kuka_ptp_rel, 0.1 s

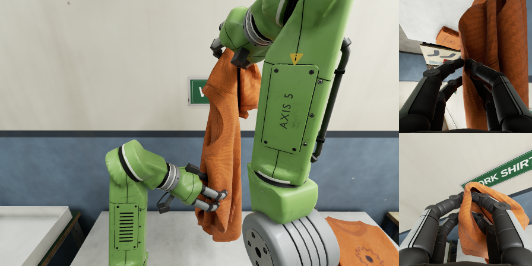R joints -19 51 84 43 124 129 -106, 579 -66 846, 95 17 -26, 2 -88 -48, 0, tips 19 -4 147, 18 11 147, -18 5 146, -18 -5 147. L joints -10 14 54 92 161 156 4, 500 -48 493, 29 -73 -62, 93 37 0, 0, tips 18 7 149, 18 -10 149, -18 -7 149, -18 9 149. Torso joints 783. Base. Head 0 26. Camera 126 0 862, 90 0 -44, 0 -100 0

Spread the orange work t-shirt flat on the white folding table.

L: GRIP(0.0)
L: SET_thumb({thumb_x 0.0, thumb_y -12.8, thumb_z -8.6})
L: SET_index({index_x 0.0, index_y 17.1, index_z -13.8})
L: SET_middle({middle_x 0.0, middle_y 17.2, middle_z -14.3})
L: SET_ring({ring_x 0.0, ring_y -16.9, ring_z -13.3})
